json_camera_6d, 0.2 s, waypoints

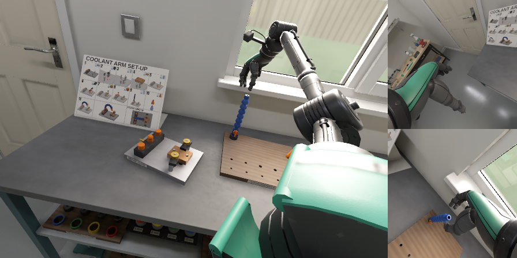R 218 -180 714, -12 89 44, -18 -46 87, 47, tips 15 16 124, 24 78 125, 6 78 126, -10 40 66, -21 39 59. L -352 -166 161, -14 83 53, 79 42 -45, 96, tips 15 12 123, 21 -106 124, 4 -106 125, -13 -107 122, -28 -104 102. Base. Head -53 26. Camera 487, 14 -83 -53
{"right": {"position": [0.218, -0.180, 0.714], "rotation": [-0.975, -0.027, -0.220, -0.183, -0.461, 0.868], "gripper": 0.047, "thumb": [0.015, 0.016, 0.124], "index": [0.024, 0.078, 0.125], "middle": [0.006, 0.078, 0.126], "ring": [-0.010, 0.040, 0.066], "little": [-0.021, 0.039, 0.059]}, "left": {"position": [-0.352, -0.166, 0.161], "rotation": [0.596, -0.358, 0.719, 0.790, 0.422, -0.446], "gripper": 0.096, "thumb": [0.015, 0.012, 0.123], "index": [0.021, -0.106, 0.124], "middle": [0.004, -0.106, 0.125], "ring": [-0.013, -0.107, 0.122], "little": [-0.028, -0.104, 0.102]}, "base": [0.000, 0.000, 0.000], "head": [-0.932, 0.460]}

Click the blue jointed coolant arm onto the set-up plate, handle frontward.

{"right": {"position": [0.230, -0.176, 0.720], "rotation": [-0.971, -0.011, -0.238, -0.207, -0.460, 0.864], "gripper": 0.047, "thumb": [0.015, 0.016, 0.124], "index": [0.024, 0.078, 0.125], "middle": [0.007, 0.078, 0.126], "ring": [-0.010, 0.040, 0.066], "little": [-0.021, 0.039, 0.060]}, "left": {"position": [-0.353, -0.166, 0.161], "rotation": [0.596, -0.358, 0.719, 0.790, 0.421, -0.446], "gripper": 0.096, "thumb": [0.015, 0.012, 0.123], "index": [0.021, -0.106, 0.124], "middle": [0.004, -0.106, 0.125], "ring": [-0.013, -0.107, 0.122], "little": [-0.028, -0.104, 0.102]}, "base": [0.000, 0.000, 0.000], "head": [-0.931, 0.459]}
